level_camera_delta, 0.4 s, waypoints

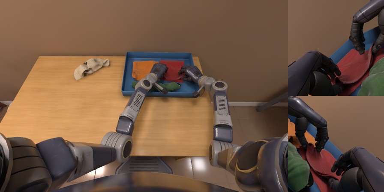R 233 625 507, -32 81 49, -45 -59 67, 14, tips 15 33 124, 21 61 125, 4 61 125, -12 62 122, -27 63 109. L 124 627 527, 32 81 49, -44 58 -68, 16, tips 15 -31 124, 21 -63 126, 4 -62 126, -13 -62 122, -28 -64 109. Base. Head 0 60. Camera 1521, 0 87 50, 100 0 0

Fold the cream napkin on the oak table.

R500500500500500500506t500497500i500503500m500503500r500504500l500504500 L501499500500500500504t500502500i500499500m500497499r500497500l500497500 B500500500
